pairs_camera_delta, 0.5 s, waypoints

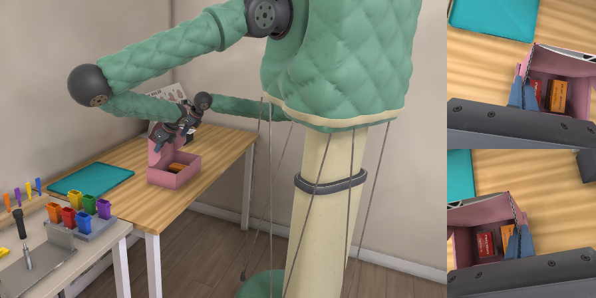R -197 -75 1724, -49 70 52, 39 -35 85, 2. L -289 1 1542, -48 69 54, 45 -34 83, 2. Base. Camera 798, 3 -92 -39

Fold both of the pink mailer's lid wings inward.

R: position x=+21 y=+30 z=-8 rotation rx=+5.2 ry=+2.0 rz=+18.8 grip=-2 | L: position x=+28 y=+24 z=+7 rotation rx=+9.3 ry=-13.7 rz=+10.9 grip=-2 | base forward=+0 left=+0 turn_left=+0.0
